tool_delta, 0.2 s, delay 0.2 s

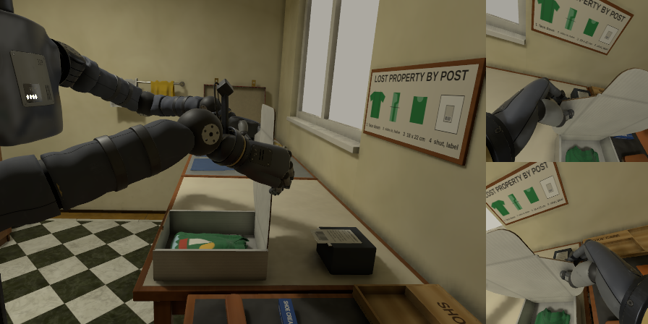R 70 170 631, 16 57 81, 98 0 -19, 0, tips 15 39 124, 20 52 125, 4 53 125, -13 54 122, -28 50 109. L 50 171 927, 27 58 -77, -94 0 -33, 0, tips 15 -37 124, 21 -50 125, 4 -52 124, -13 -53 123, -28 -49 110. Base. Camera 442, 1 23 97, 100 -5 0

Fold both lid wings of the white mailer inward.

R500493501482500513500t501513495i500494498m500497498r501495498l500500500 L500508501518500487500t502486495i499507497m500502499r502507498l500500500 B500500500
